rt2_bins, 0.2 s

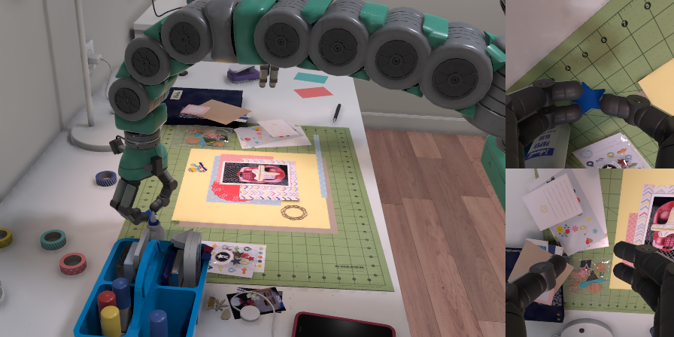R 640 -349 925, 1 -4 -100, -18 98 -4, 45, tips 0 -31 146, 12 30 146, -12 31 147. L 806 69 793, 1 0 -100, -57 -82 0, 14, tips 0 17 129, 12 -14 130, -12 -14 131. Camera 529 900 1377, 9 -87 -49, -99 -13 4

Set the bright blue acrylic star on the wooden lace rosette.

0 128 128 128 128 128 128 163 128 128 128 128 128 128 128 128 128 104 110 135 128 128 128 234 128 128 128 128 128 128 128 128 128
